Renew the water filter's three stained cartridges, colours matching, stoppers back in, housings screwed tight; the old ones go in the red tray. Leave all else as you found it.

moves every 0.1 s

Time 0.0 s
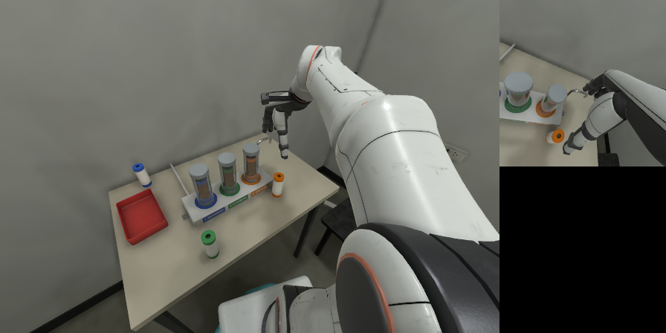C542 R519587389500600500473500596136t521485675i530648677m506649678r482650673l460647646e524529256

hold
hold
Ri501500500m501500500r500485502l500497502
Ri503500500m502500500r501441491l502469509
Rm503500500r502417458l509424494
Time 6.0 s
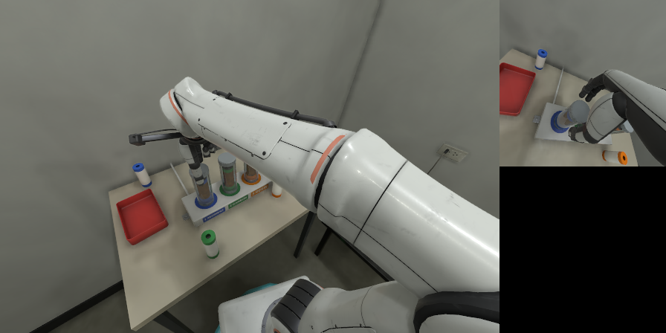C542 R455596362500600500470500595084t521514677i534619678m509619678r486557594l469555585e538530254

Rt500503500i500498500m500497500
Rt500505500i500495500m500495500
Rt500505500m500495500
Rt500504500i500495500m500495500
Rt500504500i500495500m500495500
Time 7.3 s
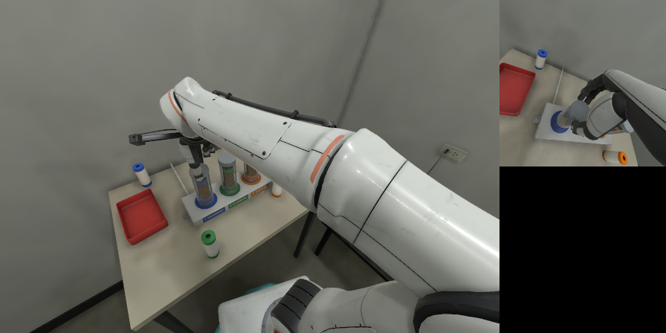C542 R455596362500600500470500595057t522528677i534607678m509608678r486557594l469555585e538530254

Rt500504500
Rt500506499i500495499m500496499
Rt501521495i499488498m500488497r500501496l501501497
Rt503535490i498481496m500482495r500500496l501501496
Rt503538488i498480495m500481494r500500496
Rt503538488i498479495m500480494r500500496l501501496
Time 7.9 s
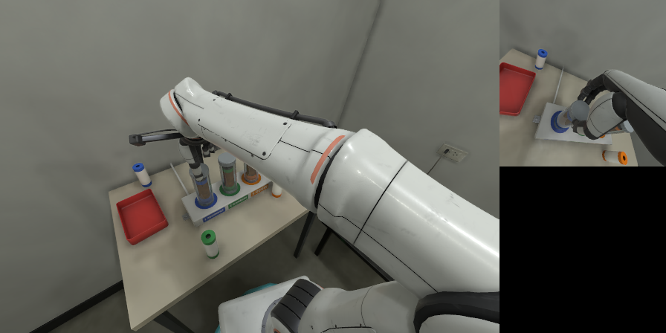C542 R455596362500600500470500595052t522532676i534605678m509606678r486557590l470556581e539530254

Rr500500496
Rr500501496l501501497
Rr500501496l500501497
hold
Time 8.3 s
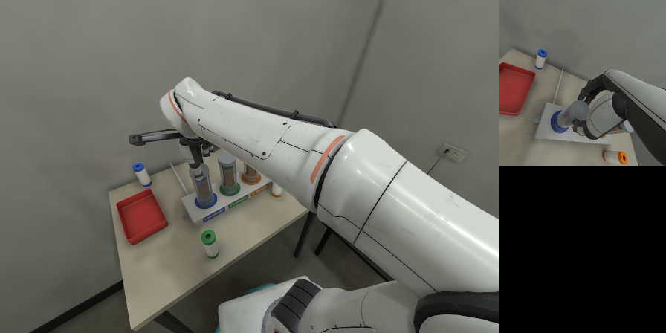C542 R455596362500600500470500595052t522532676i534604678m509606678r486558585l470558577e539530254

R501499500500498500500r500501496l500501497
R501499499500489500500
R501499499500479500500r499501497l500501497
R501499499499474500500
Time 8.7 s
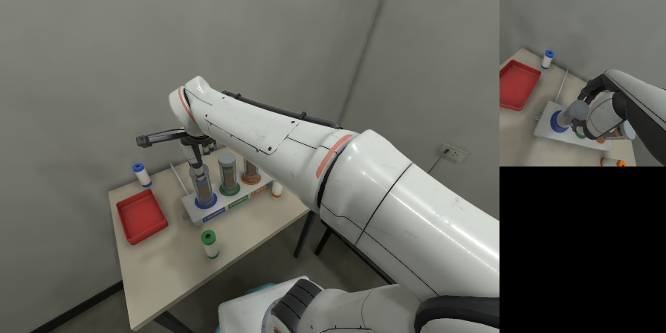C542 R455596362501600500456500590052t524532676i534605678m509606678r486559581l469559573e538530253

R501499499500473500500r499502499
R501499499500473501500
R502499499499473501500
R502499500499473501500
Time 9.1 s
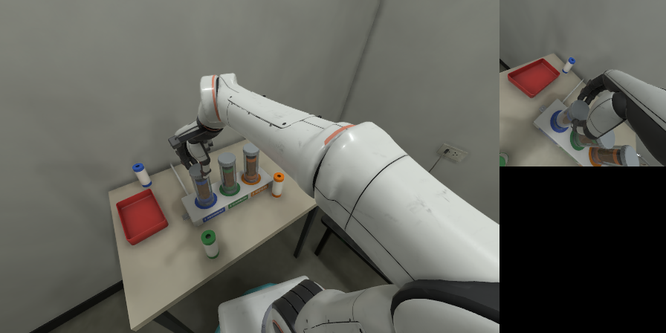C542 R456596362501600500424500565052t523532676i534605678m509606678r485560580l469559572e534529254

R501498500500479501500
R501498500500490501500
hold
hold
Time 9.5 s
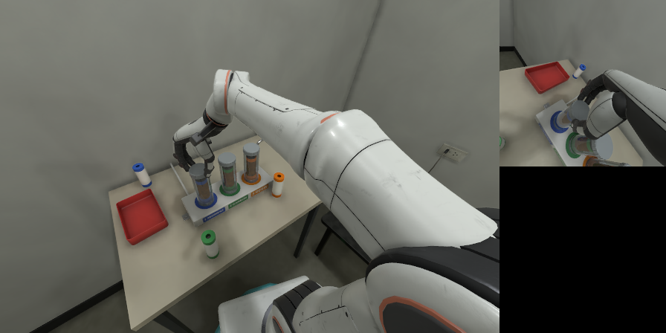C542 R456596362500600500413500549052t523532676i534604678m509606678r485560580l469559572e531529257

hold
R500498499500500500500
Rt500520496i499490499m500490498
Rt501500500i500500501m500499500
R501498499t500499500i500501500m500501500
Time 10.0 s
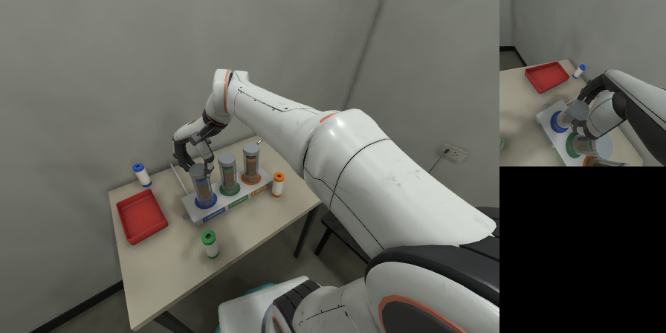C542 R456596362500600500413500550054t523531677i535605678m509607678r485560580l469559572e531529257

R501498499t500499500i500501500m500501500
Rt500499499i500502499m500502499
Rt500498500i500502500m500502500
R497500503t500490500i500508500m500508500r500499502l501498504
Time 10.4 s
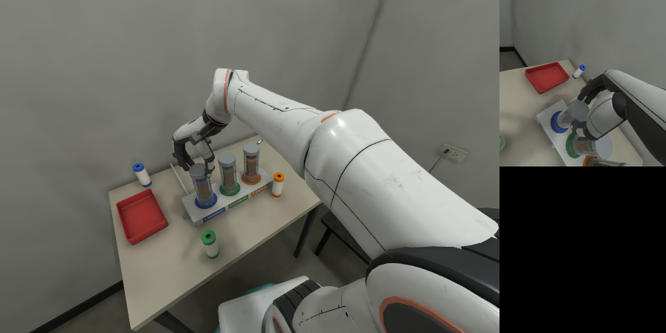C542 R456595361500600500413500550059t523528676i535608678m509609678r485560580l469559572e531529257

R489500508t499489500i499508500m500509500r500497509
R489500515500502500500t499492500i499505500m500505500l501497505
R498500523500504500500m500499500r500499504l501499506
R500500528500506500500t498505500r500500503
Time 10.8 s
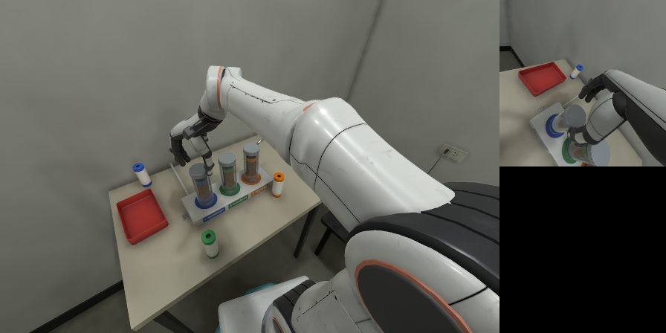C542 R453595368501600500415501552084t523510676i534615678m509616678r486557588l470556579e529528263

R494500528500507500500t498509500r500500503l500500504
R485500524501508501500t500511500r500500503
R479499515501507501500t503512501r500500503l500500503
R475499505501507501500t506511501r500500503l501500502
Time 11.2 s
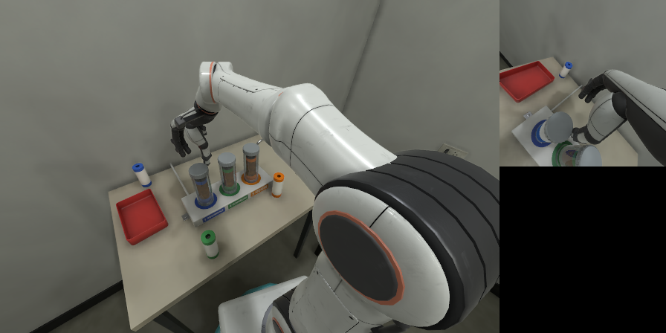C542 R448595378501600499420501560076t515517676i534615678m509615678r486557592l469556583e524528271

R475500495501508501500t509508501
R480500485501508501500t509503500
R488499477501508501500t509497500
R497498474501508501500t506493500
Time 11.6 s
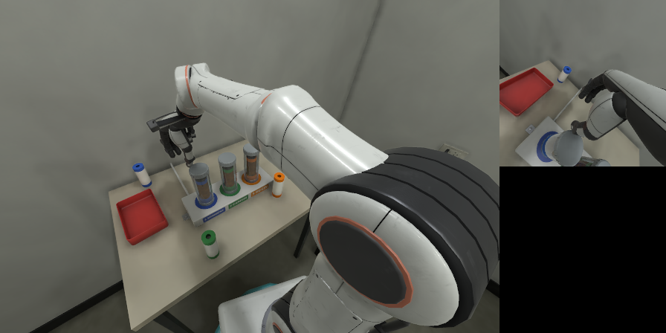C542 R439595373500600500427500569064t523529676i534615678m509615678r486557594l470556584e525528270

R508499474500508500500t503490501
R517499478500508500500t500488501
R525499485500507500500t496488501
R530499494500506500500t494490500
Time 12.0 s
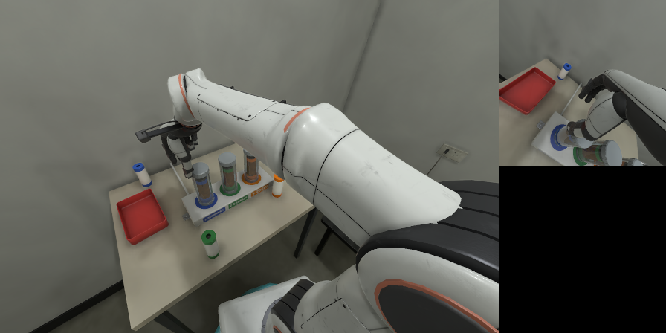C542 R444595365500600500436500577073t530521677i534615678m509615678r486557594l470556584e532528260

R532500504500507499500t492492499
R528500514499507499500t490498499
R522500522499506499500t491502499
R513499527500506499500t493506500
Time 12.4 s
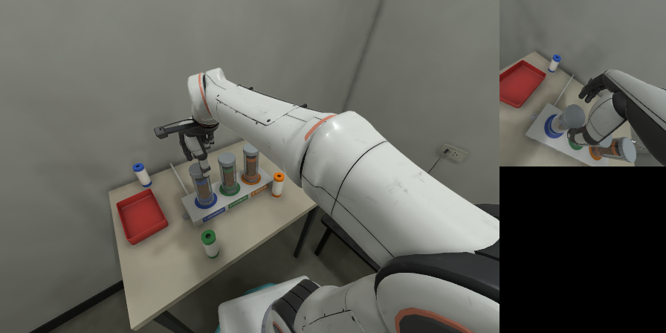C542 R456595369500600499444500583084t521509676i534615678m509615678r486557594l470556584e533529258

R503499528501507500500t496508500
R494499526501507500500t500509500
R485499521501507499500t504510501
R479500512500508500500t506510501
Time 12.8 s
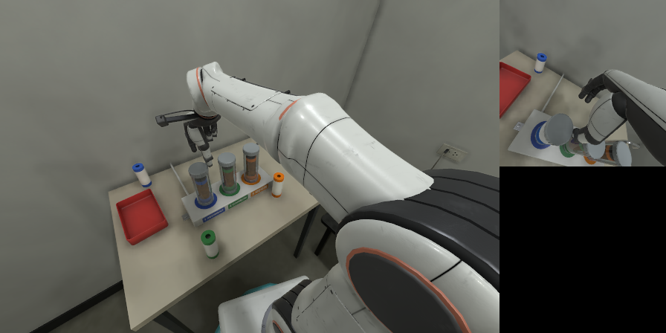C542 R455595379500600499452501588079t513514676i534615678m509615678r486557594l470556584e528528266

R475500502501508500500t509507501
R478500491501508500500t511502501
R482499482501508501500t511496501
R489500482500507501500t508491501
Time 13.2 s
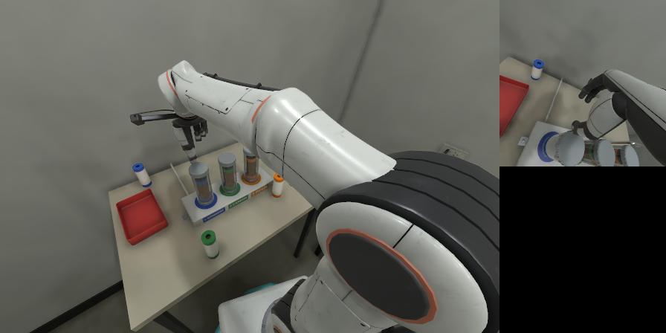C542 R446594379500600500462500592064t520529676i534615678m509615678r486557594l470556584e526528269

R496501489t505488501
Rt501488500
Rt498489500
Rt495491500
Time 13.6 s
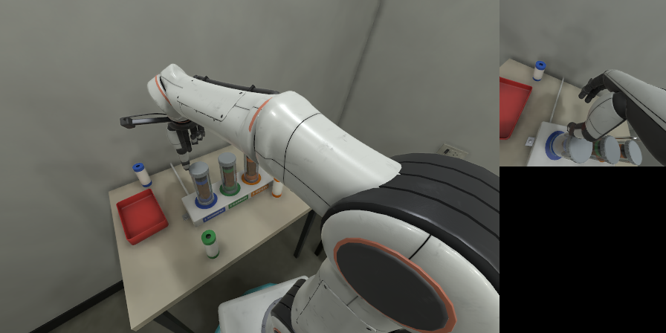C542 R443595376500600500466500594072t528521677i534615678m509615678r486557594l470556584e526528268

Rt494492500
Rt492493500
R504499496500500500500t491493500
R506498487500503500500t490493499
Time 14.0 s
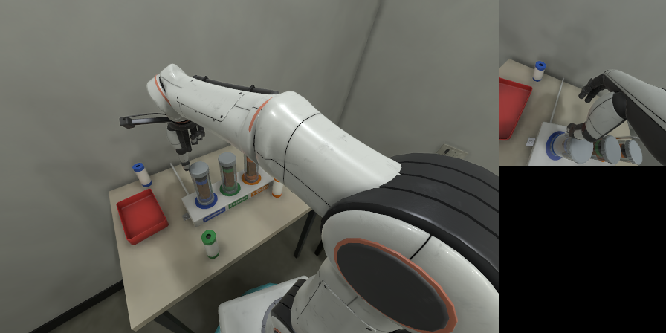C542 R443595375499600500467500594074t528519677i534615678m509615678r486557594l470556584e527528268

R511498479500507499500t489493499
R518498478500508499500t488493499
R523498484500507499500t488495499
R528498491500507500500t489500499
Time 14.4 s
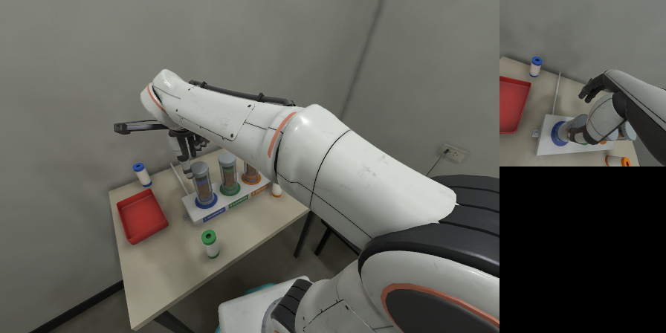C542 R449594368500600500479500598084t521510676i534615678m509615678r486557594l470556584e533528262

R526499494499507500500t492504500
R517501490499504499500t496507500
R506503486499505499500t501506501
R501502490500519499500t506504501
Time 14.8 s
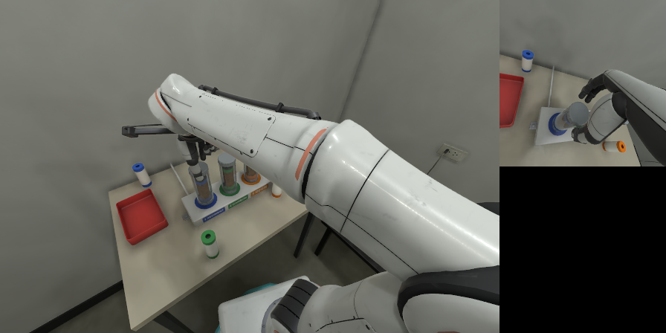C542 R455595364499600500486500599079t514515676i534615678m509615678r486557594l470556584e537529257

R501501496499532499500t507503501
R500501500499538499500t505502500
R500500501499538499500
R500500500499538499500
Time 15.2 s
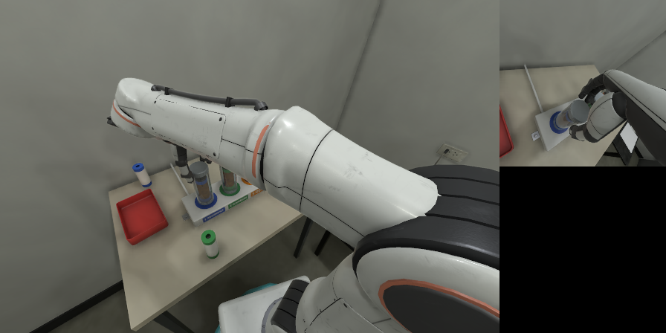C542 R456595362499600500533500594075t521518677i534615678m509615678r486557594l470556584e529528266

R500500500499538499500
R500501500499538498500
R500501500499538498500
R500501500499538499500
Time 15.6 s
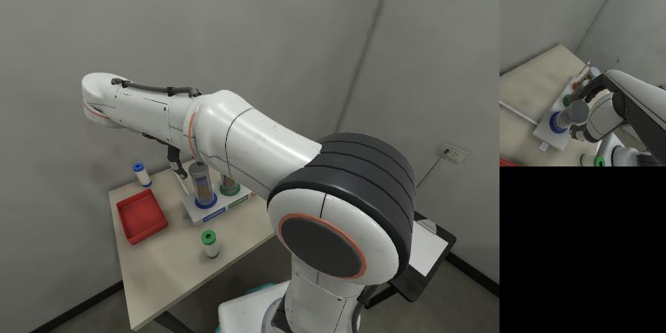C542 R455595362499600501583500555075t521519677i534615678m509615678r486557594l470556584e514529278

R501501501499533500500
R501501501499519500500
hold
hold
